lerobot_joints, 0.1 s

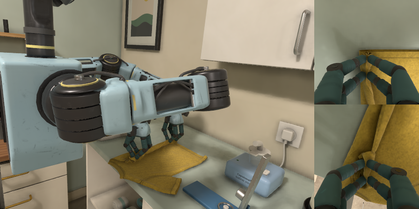R joints 98 17 -107 111 -88 74 -27, 359 2 908, 0 0 -100, 49 -87 0, 0, tips 19 -9 129, 19 7 128, -19 8 129, -19 -8 129. L joints 99 4 -120 55 115 -72 135, 572 38 908, 0 0 -100, 0 -100 0, 0, tips 19 9 129, 19 -8 129, -19 -8 129, -19 8 129. Torso joints 694. Base. Camera -47 -575 1288, 62 74 -25, 78 -63 8
{"right_j1.pos": 98.2, "right_j2.pos": 17.2, "right_j3.pos": -106.7, "right_j4.pos": 110.8, "right_j5.pos": -87.6, "right_j6.pos": 74.0, "right_j7.pos": -27.0, "right_grip.pos": 0, "right_thumb_x.pos": 18.8, "right_thumb_y.pos": -9.1, "right_thumb_z.pos": 128.9, "right_index_x.pos": 18.6, "right_index_y.pos": 6.9, "right_index_z.pos": 128.5, "right_middle_x.pos": -18.6, "right_middle_y.pos": 7.6, "right_middle_z.pos": 128.7, "right_ring_x.pos": -18.6, "right_ring_y.pos": -7.7, "right_ring_z.pos": 128.6, "left_j1.pos": 98.9, "left_j2.pos": 3.5, "left_j3.pos": -119.5, "left_j4.pos": 55.0, "left_j5.pos": 114.9, "left_j6.pos": -72.1, "left_j7.pos": 135.4, "left_grip.pos": 0, "left_thumb_x.pos": 18.6, "left_thumb_y.pos": 8.7, "left_thumb_z.pos": 129.1, "left_index_x.pos": 18.6, "left_index_y.pos": -7.5, "left_index_z.pos": 129.2, "left_middle_x.pos": -18.6, "left_middle_y.pos": -8.1, "left_middle_z.pos": 129.1, "left_ring_x.pos": -18.6, "left_ring_y.pos": 7.5, "left_ring_z.pos": 128.9, "t1.pos": 694.2, "forward.pos": 0.0, "left.pos": 0.0, "turn_left.pos": 0.0}

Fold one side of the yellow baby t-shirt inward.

{"right_j1.pos": 98.3, "right_j2.pos": 17.1, "right_j3.pos": -106.7, "right_j4.pos": 110.9, "right_j5.pos": -87.8, "right_j6.pos": 74.1, "right_j7.pos": -26.8, "right_grip.pos": 14, "right_thumb_x.pos": 18.8, "right_thumb_y.pos": -18.2, "right_thumb_z.pos": 131.4, "right_index_x.pos": 18.6, "right_index_y.pos": 17.4, "right_index_z.pos": 130.9, "right_middle_x.pos": -18.6, "right_middle_y.pos": 17.6, "right_middle_z.pos": 131.2, "right_ring_x.pos": -18.6, "right_ring_y.pos": -17.7, "right_ring_z.pos": 131.1, "left_j1.pos": 99.1, "left_j2.pos": 3.7, "left_j3.pos": -119.5, "left_j4.pos": 55.5, "left_j5.pos": 114.8, "left_j6.pos": -71.9, "left_j7.pos": 135.6, "left_grip.pos": 14, "left_thumb_x.pos": 18.6, "left_thumb_y.pos": 17.7, "left_thumb_z.pos": 131.1, "left_index_x.pos": 18.6, "left_index_y.pos": -17.5, "left_index_z.pos": 131.2, "left_middle_x.pos": -18.6, "left_middle_y.pos": -17.6, "left_middle_z.pos": 131.1, "left_ring_x.pos": -18.6, "left_ring_y.pos": 17.6, "left_ring_z.pos": 130.9, "t1.pos": 694.2, "forward.pos": 0.0, "left.pos": 0.0, "turn_left.pos": 0.0}
